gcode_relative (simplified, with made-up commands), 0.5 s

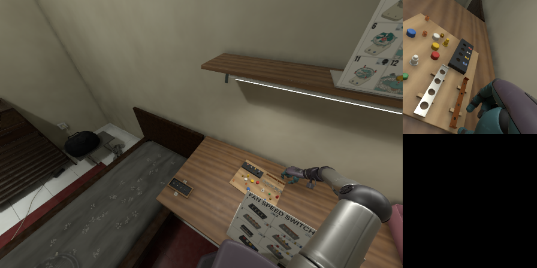R 679 -53 64, 0 0 -100, 30 95 0, 15, tips 15 26 124, 15 68 125, 6 44 75, -10 40 66, -22 39 60. Base. Camera 14 196 896, 62 38 -69, 52 -85 0

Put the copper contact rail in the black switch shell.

G91 G1 X-2.5 Y0.0 Z-7.2 A-0.2 B-0.6 C-0.5 S16.0
